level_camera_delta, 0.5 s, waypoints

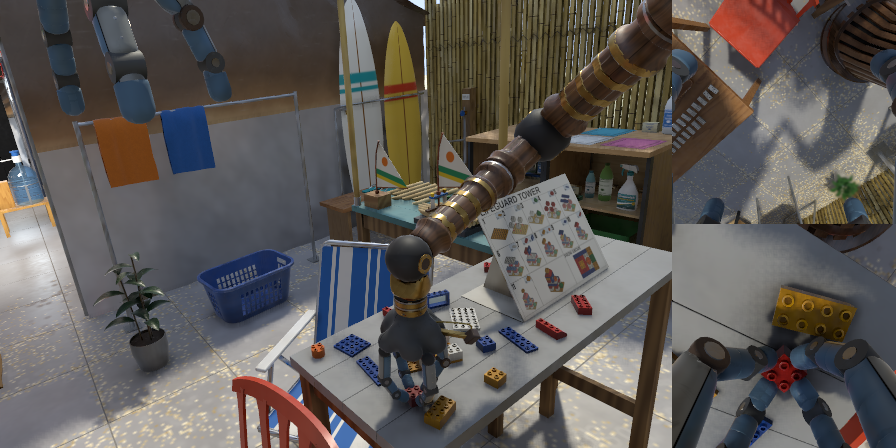R 95 616 737, 0 100 0, -94 0 -33, 25, tips 0 -22 178, 22 -1 178, 0 23 178, -23 0 178. L -202 9 394, 0 100 0, 78 0 63, 195, tips 0 110 179, 110 0 179, 0 -110 179, -110 0 179. Base. Camera 642, -3 33 94, 100 10 0

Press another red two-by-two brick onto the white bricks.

R507462507500501500485t500516491i477500486m501477486r522500486 L500500500 B500500500
